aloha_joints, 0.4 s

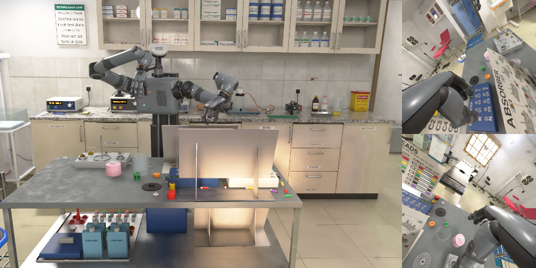R joints 104 44 -60 94 -104 97 -110, 503 52 418, 0 0 -100, 100 0 0, 96, tips 17 -13 122, 29 106 123, 6 107 125, -18 107 121. L joints 33 67 6 85 92 -97 -38, 566 453 302, 0 -1 -100, -63 78 0, 34, tips 16 -22 123, 26 -72 124, 6 -72 125, -13 -40 67. Torso joints 700. Base. Camera 2275 731 656, -95 -18 -24, -19 98 2
[0.569, 1.167, 0.101, 1.477, 1.613, -1.694, -0.672, 0.35, 0.016, -0.022, 0.123, 0.026, -0.072, 0.124, 0.006, -0.072, 0.125, -0.013, -0.040, 0.067, 1.809, 0.768, -1.047, 1.636, -1.822, 1.688, -1.925, 1.00, 0.017, -0.013, 0.122, 0.029, 0.106, 0.123, 0.006, 0.107, 0.125, -0.018, 0.107, 0.121, 0.700, 0.000, 0.000, 0.000]

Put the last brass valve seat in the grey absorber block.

[0.518, 1.182, 0.128, 1.259, 1.569, -1.662, -0.867, 0.36, 0.017, -0.021, 0.124, 0.026, -0.072, 0.124, 0.006, -0.073, 0.125, -0.013, -0.040, 0.066, 1.809, 0.768, -1.047, 1.635, -1.822, 1.689, -1.926, 1.00, 0.017, -0.013, 0.122, 0.029, 0.106, 0.124, 0.006, 0.107, 0.125, -0.018, 0.107, 0.121, 0.700, 0.000, 0.000, 0.000]
